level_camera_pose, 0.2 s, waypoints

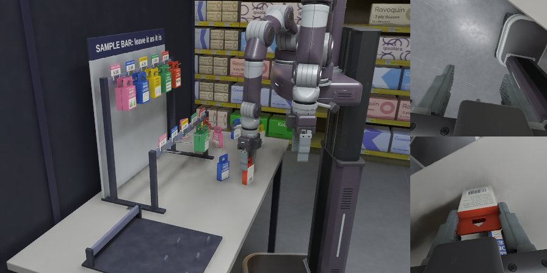R 173 602 1319, 0 100 0, -58 0 -82, 53. L 278 411 989, 0 100 0, 1 0 100, 66. Base. Camera 1480, 0 35 94, 100 -1 0
R543650580500600500442500418053 L570603497500600500501500600066 B500500500

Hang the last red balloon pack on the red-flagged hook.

R541640580500600500443500418049 L569603497501600500501500600066 B501500500
